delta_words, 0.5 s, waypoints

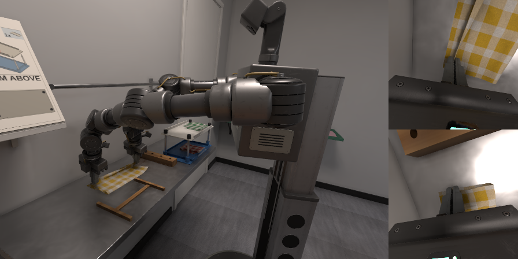R -273 457 921, -4 95 32, 90 17 -40, 2. L -396 464 727, -10 97 20, 90 18 -40, 2. Base. Camera 487, 2 28 96, 100 -7 0

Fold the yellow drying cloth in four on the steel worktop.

R away 1 tipaway 0 open 15 L near 1 tipaway 0 open 7 B500500500
